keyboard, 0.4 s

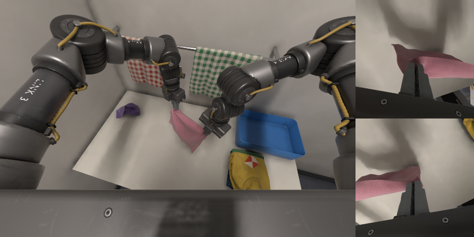R 131 521 278, -10 99 11, 69 15 -71, 3. L -10 522 423, 11 99 -11, 69 -15 -71, 4. Base. Head 0 56. Camera 759, 0 83 56, 100 0 0

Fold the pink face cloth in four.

R> d3 r30 w2 x3 L> d2 r30 w3 j1 x2
